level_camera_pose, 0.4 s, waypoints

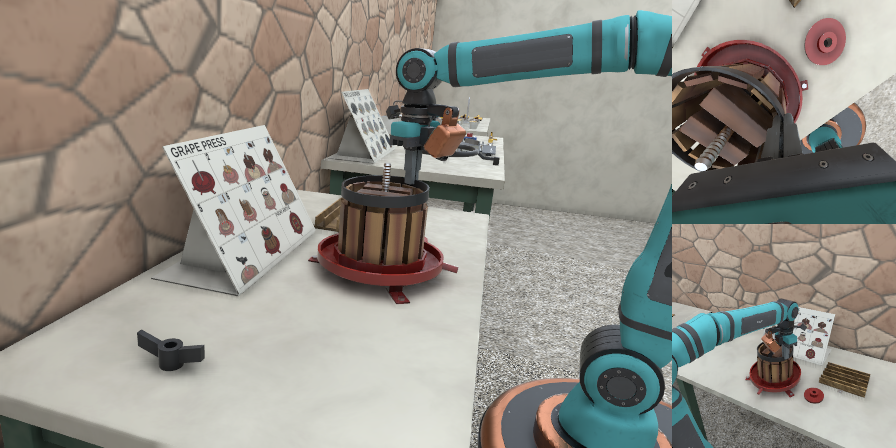R 176 222 1066, 2 100 0, 73 -2 68, 2. Base. Camera 418, 2 30 95, 100 -5 0
R544556517502600500573498568002 B500500500

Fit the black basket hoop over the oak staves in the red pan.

R544556516501600500573499568000
